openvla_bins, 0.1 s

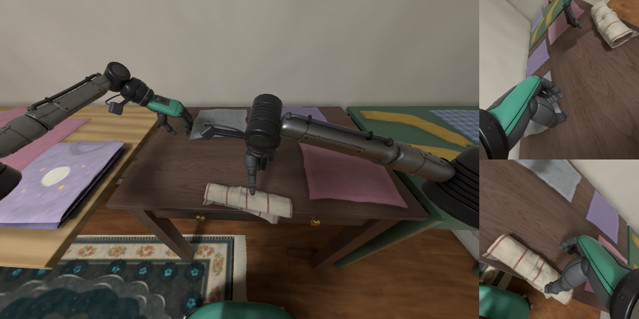R 39 49 443, 1 85 53, 12 -53 84, 86, tips 15 -4 125, 22 97 125, 4 98 125, -12 98 122, -27 96 107. L -213 -100 573, 4 59 81, -99 10 -2, 29, tips 15 -25 124, 21 -69 126, 4 -69 125, -13 -69 122, -28 -72 109. Base. Head 3 32. Camera 1197, -3 -70 -71

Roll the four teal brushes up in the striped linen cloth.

129 132 127 134 130 129 228 128 128 128 128 128 128 128 128 128 128 128 128 128 128 128 128 128 128 128 128 128 78 128 128 128 128 128 128 128 128 128 128 128 128 128 128 128 128 128 128 128 128
